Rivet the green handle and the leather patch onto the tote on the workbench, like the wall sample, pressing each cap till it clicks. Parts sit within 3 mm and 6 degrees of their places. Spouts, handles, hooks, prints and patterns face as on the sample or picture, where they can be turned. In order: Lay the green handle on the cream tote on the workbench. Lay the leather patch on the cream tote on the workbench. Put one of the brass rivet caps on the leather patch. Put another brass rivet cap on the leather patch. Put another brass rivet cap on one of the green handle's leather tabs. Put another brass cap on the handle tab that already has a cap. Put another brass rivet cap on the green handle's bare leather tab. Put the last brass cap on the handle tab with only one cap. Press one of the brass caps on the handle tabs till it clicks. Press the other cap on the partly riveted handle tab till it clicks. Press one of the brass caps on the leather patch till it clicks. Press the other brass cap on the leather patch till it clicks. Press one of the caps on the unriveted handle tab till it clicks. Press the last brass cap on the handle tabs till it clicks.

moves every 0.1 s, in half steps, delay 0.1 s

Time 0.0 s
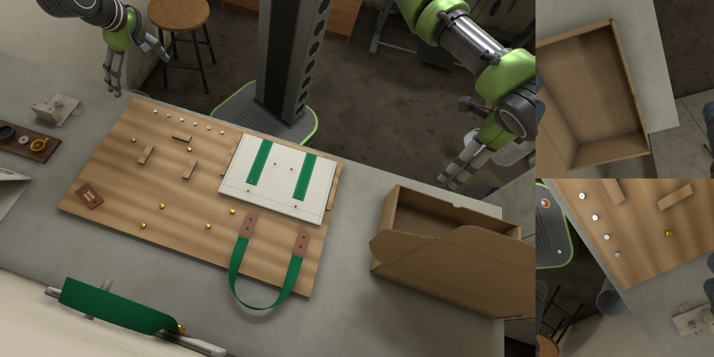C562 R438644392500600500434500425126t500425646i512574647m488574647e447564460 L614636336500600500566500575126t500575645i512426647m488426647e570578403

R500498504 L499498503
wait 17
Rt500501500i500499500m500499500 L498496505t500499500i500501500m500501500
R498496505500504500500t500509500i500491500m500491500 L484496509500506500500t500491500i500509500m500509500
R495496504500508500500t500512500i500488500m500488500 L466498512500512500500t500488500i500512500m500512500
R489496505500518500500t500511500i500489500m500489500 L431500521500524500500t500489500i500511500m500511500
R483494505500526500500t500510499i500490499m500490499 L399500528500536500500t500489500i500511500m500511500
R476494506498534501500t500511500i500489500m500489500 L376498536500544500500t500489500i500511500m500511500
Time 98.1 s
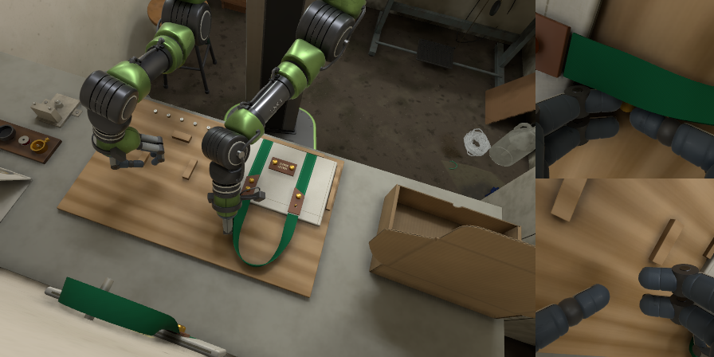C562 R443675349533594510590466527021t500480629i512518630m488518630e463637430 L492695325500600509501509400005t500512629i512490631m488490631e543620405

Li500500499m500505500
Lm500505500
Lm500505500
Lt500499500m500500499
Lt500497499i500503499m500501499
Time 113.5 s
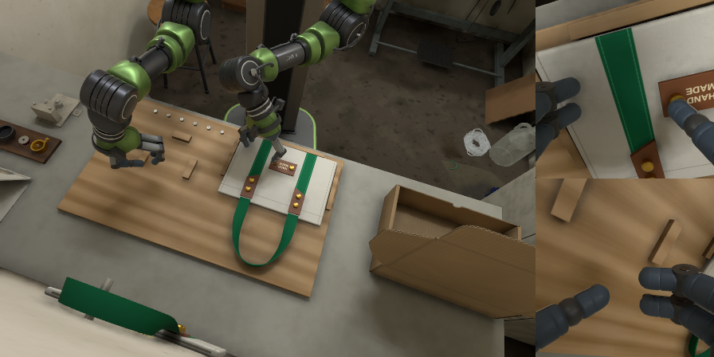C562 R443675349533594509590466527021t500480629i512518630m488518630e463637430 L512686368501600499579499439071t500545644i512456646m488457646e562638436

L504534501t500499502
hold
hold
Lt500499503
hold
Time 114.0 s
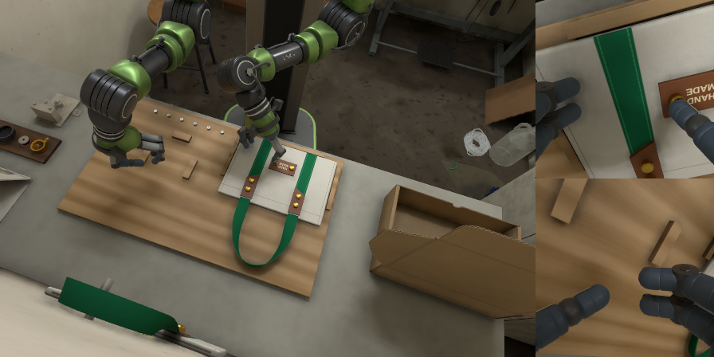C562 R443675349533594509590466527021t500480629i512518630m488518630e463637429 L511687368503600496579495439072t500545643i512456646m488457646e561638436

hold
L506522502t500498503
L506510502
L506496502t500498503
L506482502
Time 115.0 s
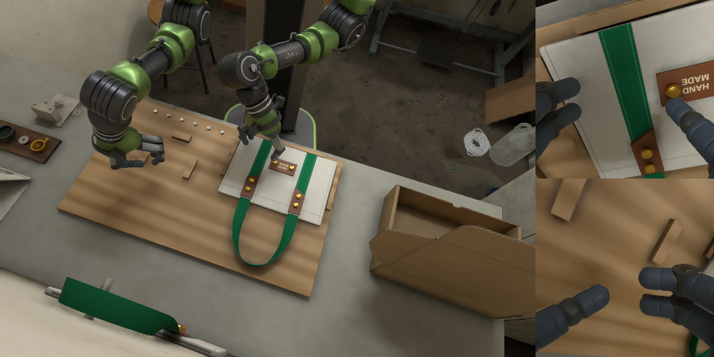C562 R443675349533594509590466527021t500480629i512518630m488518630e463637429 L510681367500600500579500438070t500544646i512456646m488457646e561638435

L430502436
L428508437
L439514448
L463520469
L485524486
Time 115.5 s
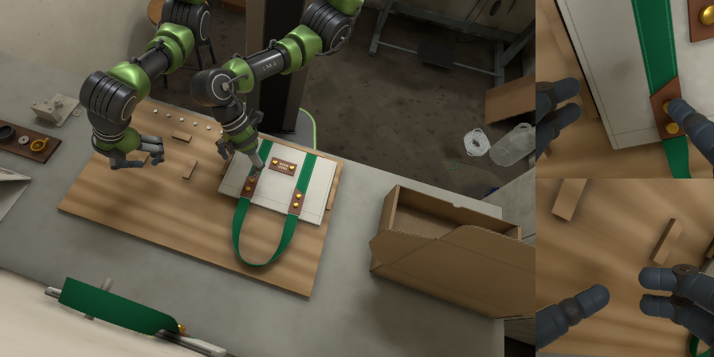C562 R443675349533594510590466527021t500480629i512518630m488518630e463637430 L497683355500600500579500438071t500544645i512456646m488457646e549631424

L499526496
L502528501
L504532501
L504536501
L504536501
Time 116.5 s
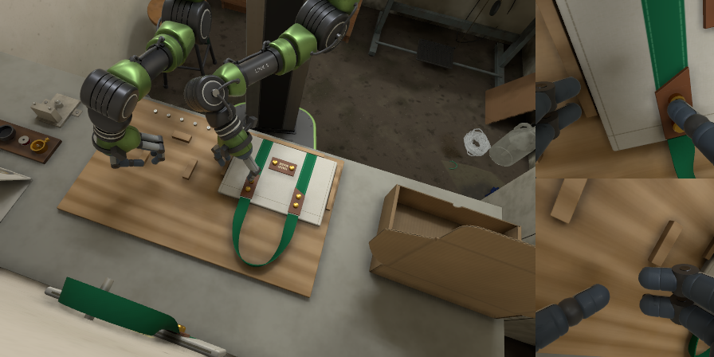C562 R443675349533594509590466527021t500480629i512518630m488518630e463637429 L496686353503600496579495439070t500544643i512456646m488457646e545629422

L506526502
L506516502
L506504502t500501503
L506488502
L506476502t500502502
L504470501
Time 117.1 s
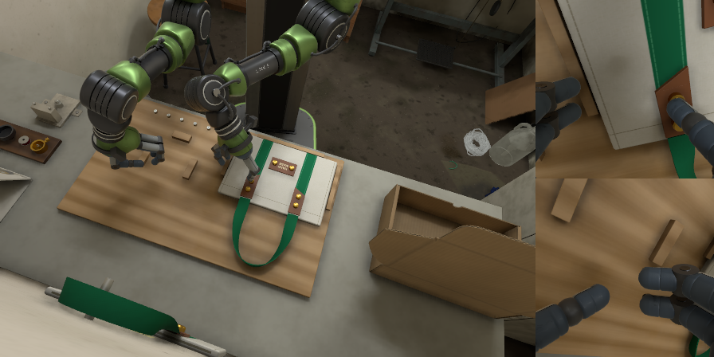C562 R443675349533594510590466527021t500480629i512518630m488518630e463637429 L496686353502600498579497439070t500544646i512456646m488457646e546630422

L501470496t500500499
L495480486t500499498
L490492475
L488508468
L491518473
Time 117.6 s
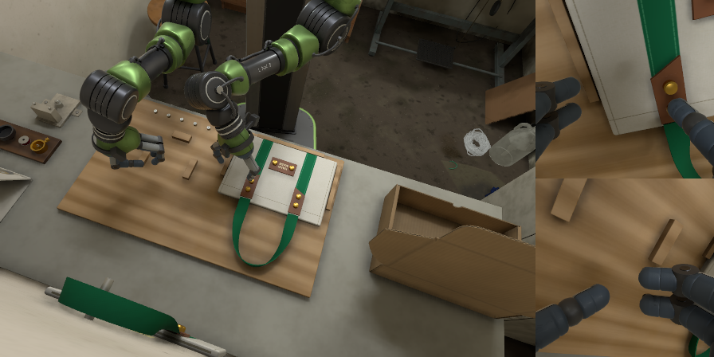C562 R443675349533594509590466527021t500480629i512518630m488518630e463637430 L495681351500600500579500438071t500545645i512456646m488457646e545629420

L496526484
L500528494
L502530499
L504528501
L503534503
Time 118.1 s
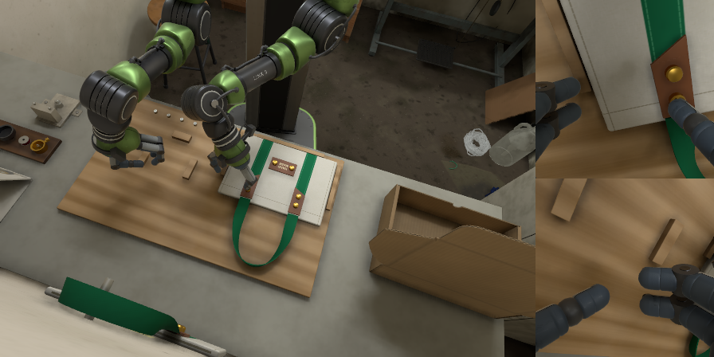C562 R443675349533594509590466527021t500480629i512518630m488518630e463637430 L494685347500600500579500439072t500545645i512456646m488457646e543626417

L503536503t500499501
hold
hold
Lt500498502
hold
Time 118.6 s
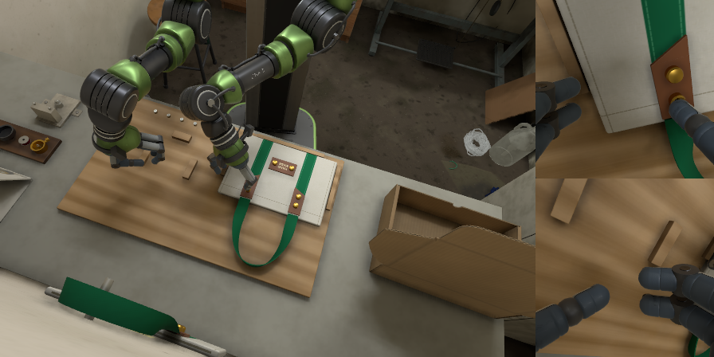C562 R443675349533594509590466527021t500480629i512518630m488518630e463637429 L494686347503600496579496439072t500546644i512456646m488457646e542625417

hold
R503494511t500492500i500509500m500509500 L505516503t500498503
R502488530t500483505i500517505m500517505 L505498503
R504476563t500477515i500520513m500520513 L504464507
R506466593i500514512 L505428514t500498502
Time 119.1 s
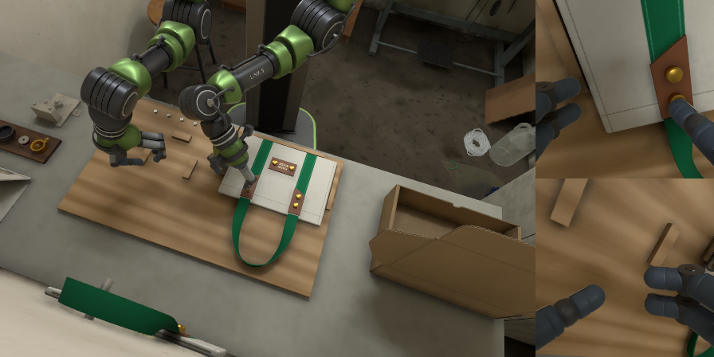C562 R443674351533594509590466527034t500474631i512525632m488525631e463637431 L494686347503600497579496439071t500545645i512456646m488457646e542626417

R510456615m500507508 L505398528t500499500
R511454619t500497503i500505505m500506505 L505392543t500501499
R508464600t500499501i500504503 L506414545t500501498
R506476570 L503440534
R504488538 L504468518
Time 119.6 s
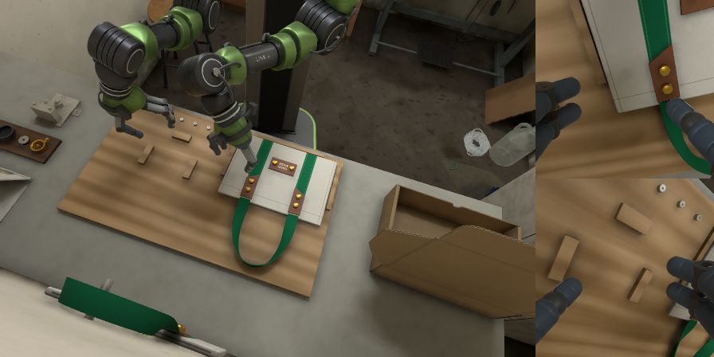C562 R444667372532594509590466527070t500456645i512542645m488543645e467641447 L494669352500600499579500438070t500544646i512456646m488457646e544628420

L502486507
hold
hold
hold
hold
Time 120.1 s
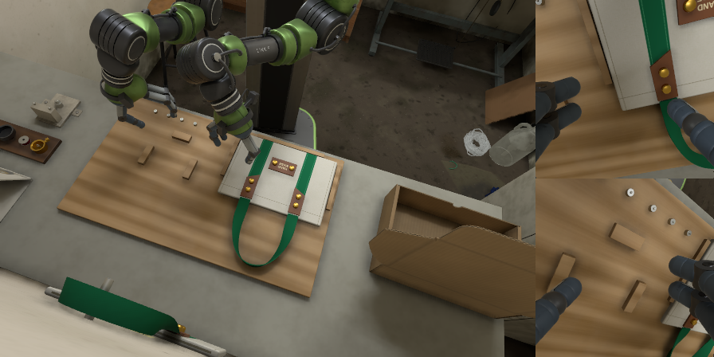C562 R444665376533594509590466527071t500455645i512543646m488544646e468642451 L494665354500600500579500438070t500544645i512456646m488457646e544628421

L501500502
R504498501
hold
hold
hold
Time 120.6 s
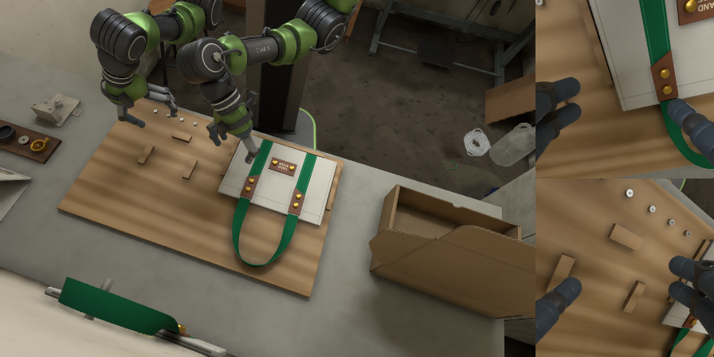C562 R445665376533594510590466527071t500455645i512543646m488544646e468642451 L494665355500600500579500438070t500544645i512456646m488457646e544628421

hold
hold
hold
hold
hold
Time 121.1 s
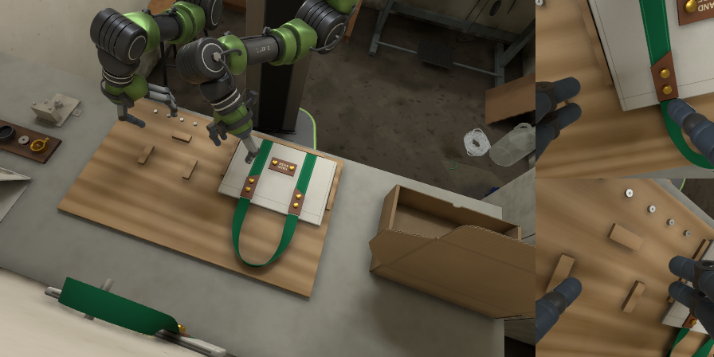C562 R445665376533594510590466527071t500455645i512543646m488544646e468642451 L494665355500600500579500438070t500544645i512456646m488457646e544628421

hold
hold
hold
hold
hold
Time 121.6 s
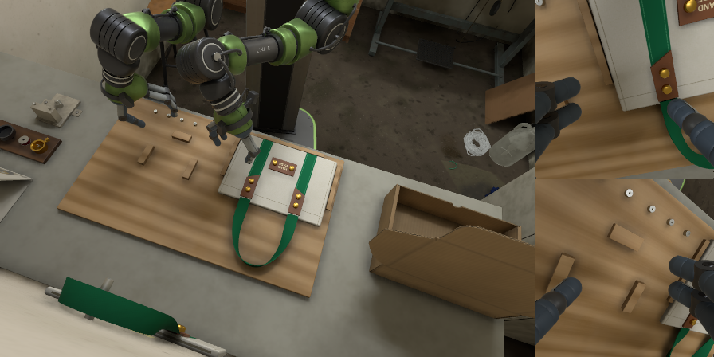C562 R445665376533594510590466527071t500455645i512543646m488544646e468642451 L494665355500600500579500438070t500544645i512456646m488457646e544628421

done
